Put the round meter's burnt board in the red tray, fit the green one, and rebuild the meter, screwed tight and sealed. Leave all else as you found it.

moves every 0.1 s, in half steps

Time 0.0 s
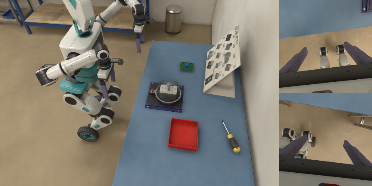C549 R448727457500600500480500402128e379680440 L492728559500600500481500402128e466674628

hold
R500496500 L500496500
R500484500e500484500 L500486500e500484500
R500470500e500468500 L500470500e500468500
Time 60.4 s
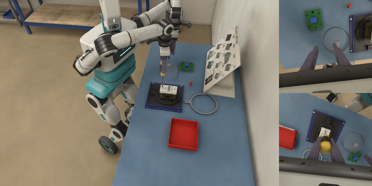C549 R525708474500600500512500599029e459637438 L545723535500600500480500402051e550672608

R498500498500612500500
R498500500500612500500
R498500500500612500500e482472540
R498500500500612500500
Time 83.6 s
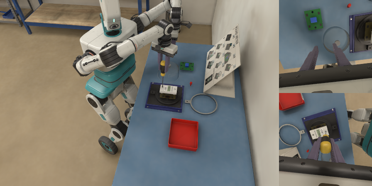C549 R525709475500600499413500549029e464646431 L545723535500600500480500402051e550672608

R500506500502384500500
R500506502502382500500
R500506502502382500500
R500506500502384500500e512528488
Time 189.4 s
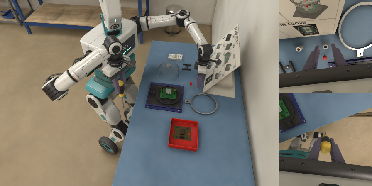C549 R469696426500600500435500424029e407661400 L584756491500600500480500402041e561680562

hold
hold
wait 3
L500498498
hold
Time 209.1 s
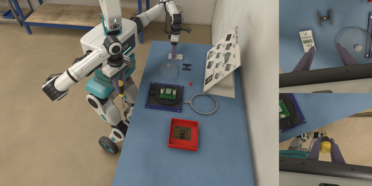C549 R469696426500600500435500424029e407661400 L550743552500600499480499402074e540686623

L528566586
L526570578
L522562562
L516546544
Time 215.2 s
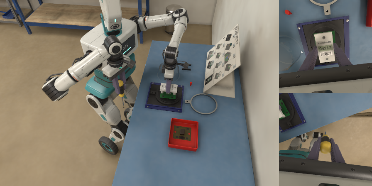C549 R469696426500600500435500424029e407661400 L534744472500600500480500402053e554668544

L500506502
L500508502
L500508500
L500508500
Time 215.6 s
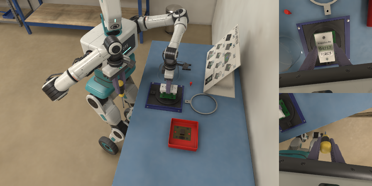C549 R469696426500600500435500424029e407661400 L534746473500600500481500402053e554669544

L500512500
L500496500
hold
hold
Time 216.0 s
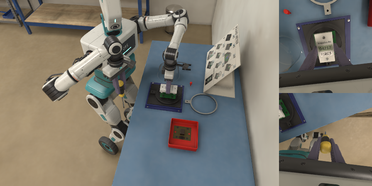C549 R469696426500600500435500424029e407661400 L534746473500600500480500402053e554669544

hold
hold
hold
hold
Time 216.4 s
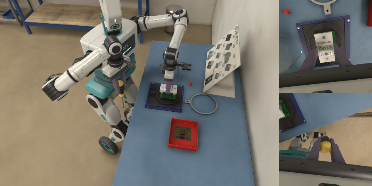C549 R469696426500600500435500424029e407661400 L534746472500600500481500402053e554669544

L498500500
L496504500
hold
hold
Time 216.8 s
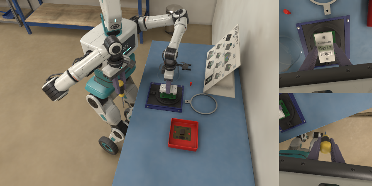C549 R469696426500600500435500424029e407661400 L534746472500600500481500402053e554669544

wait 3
L498500500
L498500498
L500500498
hold
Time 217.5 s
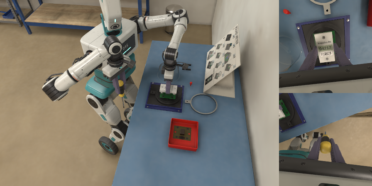C549 R469696426500600500435500424029e407661400 L534746472500600500480500402053e554669544

L502500500
hold
L502500502
hold
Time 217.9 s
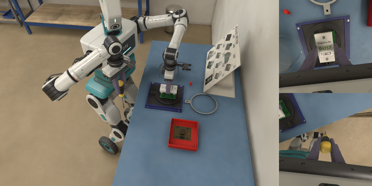C549 R469696426500600500435500424029e407661400 L534746472500600500480500402053e554669544

L500500504
hold
L498498502
hold
L498500500
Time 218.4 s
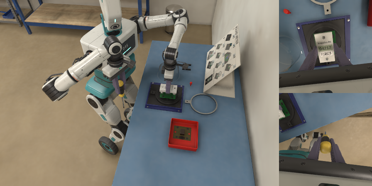C549 R469696426500600500435500424029e407661400 L534746473500600500480500402053e554669544

L498500498
hold
hold
L500498500
hold
hold
L500500500
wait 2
L500502500
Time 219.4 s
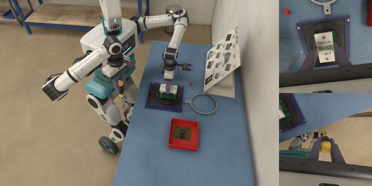C549 R469696426500600500435500424029e407661400 L534746472500600500480500402053e554669544

L500506500
L500508500
L500506500
L500502500
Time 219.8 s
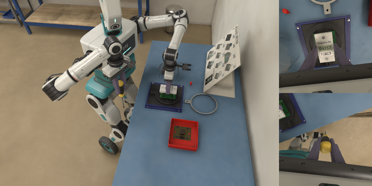C549 R469696426500600500435500424029e407661400 L534747472500600500481500402053e554670544

hold
hold
L500500500500500500520
hold
hold
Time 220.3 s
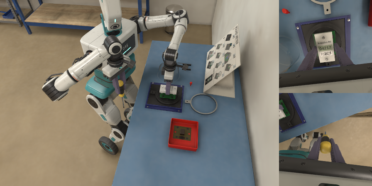C549 R469696426500600500435500424029e407661400 L534748472500600500480500402070e554670544

hold
hold
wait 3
R522500514500494500500 L500476500
R546502528500486500500 L500452504
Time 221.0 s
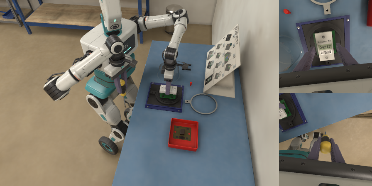C549 R472696428500600500437500422029e409661400 L533744472500600500480500402073e554669544

R566504542500478500500 L506446522
R580504550500474500500e576468516 L508452544
R586504552500474500500 L512462570
R584504552500474498500 L514472590
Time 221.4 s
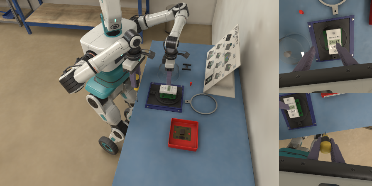C549 R490697439499600500453500411029e426654403 L536734484500600500480500402073e556665554

R584504552500474498500 L516478598e510492598
R584504552500474498500 L516478598e502494600
R584506552500474498500 L516478600e498504600
R586506550500474498500 L518480600e492510600
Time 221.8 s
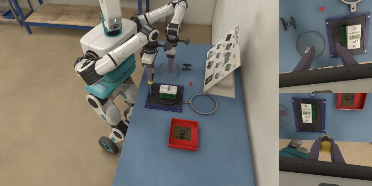C549 R509698450499600500472500404029e445651411 L539729506500600499481499402073e557664577

R586504550500474498500 L518478598e486512600
R584504550500474498500 L516478600e480520598
R584504552500474498500 L516478600e474524596
R584504552500474498500 L516480594502502500500
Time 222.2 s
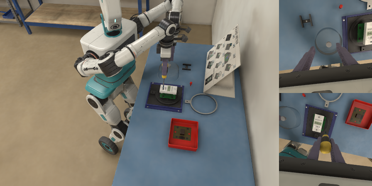C549 R527699461499600500492500400029e463651423 L543725528500600499480499402073e552669600

R582504548498474498500 L512484576
R576506544498476498500 L510488556
R558508532500482496500 L506494530
R536510520500490496500
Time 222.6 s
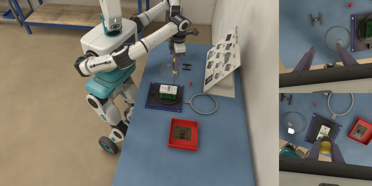C549 R542701470500600500508500400029e476654438 L545723538500600499480499402073e548674611

R516504506500496498500
R506500500
hold
hold
hold
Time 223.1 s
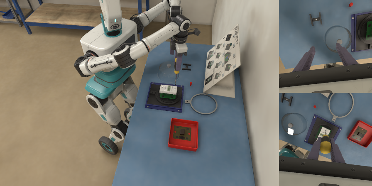C549 R543701471500600500509500400029e478655440 L545722538500600500480500402073e548673611

R500512500500486500500
R500524500500472500500
R500528500500470500500e500508488
R500524500500476500500
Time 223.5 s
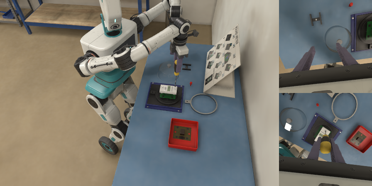C549 R543706471500600500525500403029e478657438 L545722538500600500480500402073e548673611

R500520500500486500500
R500518500500502500500
R502510500500546500500
R502508500500588500500
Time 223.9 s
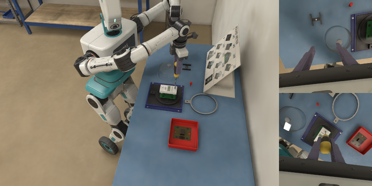C549 R543708471500600500517500401029e478657437 L545722538500600500480500402073e548673611

R502508500502606500500
R502506500502610500500e492486504
R502506500502610500500
R502506502500610500500
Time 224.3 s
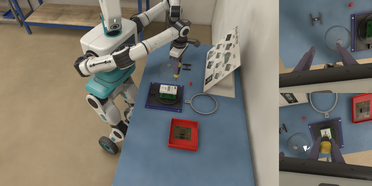C549 R543709470500600500439500420029e477654438 L545722538500600500480500402073e548673611

R500506502500610500500
R500506502502604500500e492484506
R502506500502564500500
R502506502500522500500
